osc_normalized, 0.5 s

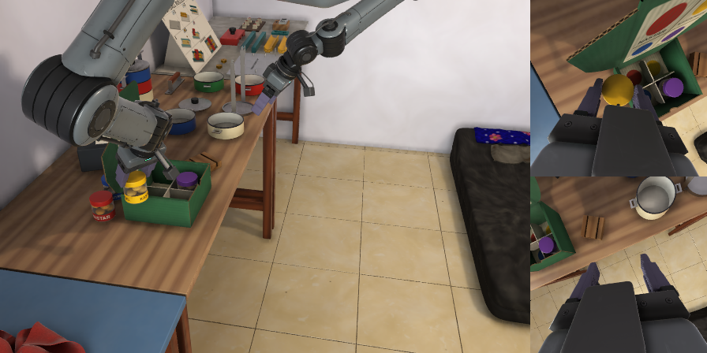R 291 -211 200, 51 11 -85, 21 -98 0, 76. L 341 227 157, 54 -9 -84, -17 -99 0, 56. Base. Camera -506 837 775, 51 -68 -53, -80 -60 0

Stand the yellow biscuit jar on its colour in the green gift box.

[0.000, 0.000, 0.000, 0.000, 0.000, 0.000, -0.62, 0.331, -0.641, 0.007, -0.001, -0.006, -0.097, -0.10, 0.000, 0.000, 0.000]
